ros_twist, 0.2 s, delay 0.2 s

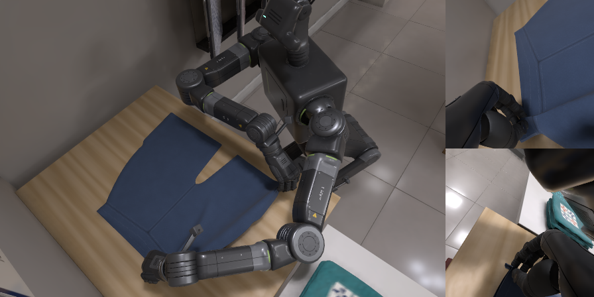R 183 246 229, -1 3 -100, -34 94 3, 0, tips 15 45 121, 22 59 126, 3 56 125, -13 53 122, -28 54 109. L 627 365 207, 0 4 -100, -73 69 3, 0, tips 17 -45 121, 20 -58 126, 4 -54 124, -12 -51 122, -27 -53 109. Base. Camera 493 651 1110, -15 -56 -81, -94 34 -6

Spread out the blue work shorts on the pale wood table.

right_twist: {linear: {x: 0.025, y: -0.042, z: 0.099}, angular: {x: 0.09, y: 0.05, z: 0.00}}
right_gripper: {position: 0.000}
right_thumb: {thumb_x: 0.000, thumb_y: 0.000, thumb_z: 0.000}
right_index: {index_x: 0.000, index_y: 0.000, index_z: 0.000}
right_middle: {middle_x: 0.000, middle_y: 0.000, middle_z: 0.000}
right_ring: {ring_x: 0.000, ring_y: 0.000, ring_z: 0.000}
right_little: {little_x: 0.000, little_y: 0.000, little_z: 0.000}
left_twist: {linear: {x: 0.014, y: -0.024, z: 0.053}, angular: {x: 0.10, y: -0.02, z: 0.06}}
left_gripper: {position: 0.000}
left_thumb: {thumb_x: 0.000, thumb_y: 0.000, thumb_z: 0.000}
left_index: {index_x: 0.000, index_y: 0.006, index_z: -0.004}
left_middle: {middle_x: -0.002, middle_y: 0.006, middle_z: -0.004}
left_ring: {ring_x: 0.000, ring_y: 0.005, ring_z: 0.000}
left_little: {little_x: -0.002, little_y: 0.006, little_z: 0.000}
cmd_vel: {linear: {x: 0.000, y: 0.000}, angular: {z: 0.00}}
